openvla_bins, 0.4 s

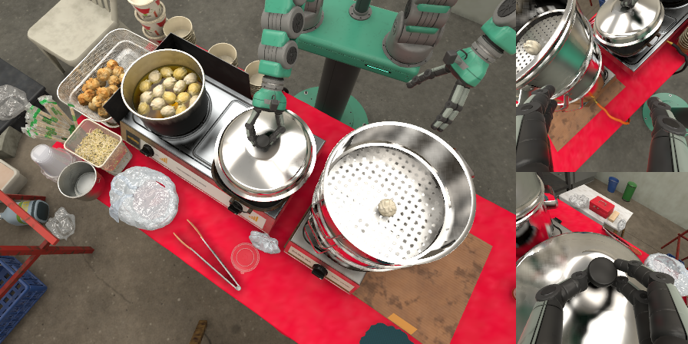R 14 -88 944, -16 92 35, -97 -9 -21, 17, tips 0 -17 145, 12 24 146, -12 10 146. L 414 -170 818, -47 57 67, -17 -81 57, 126, tips 0 75 145, 12 -74 147, -12 -74 147. Camera 1135, -4 -35 -94

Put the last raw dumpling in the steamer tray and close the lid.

125 107 75 128 126 127 4 128 128 128 128 128 128 128 128 128 128 128 128 128 128 128 255 128 128 128 128 128 128 128 128 128
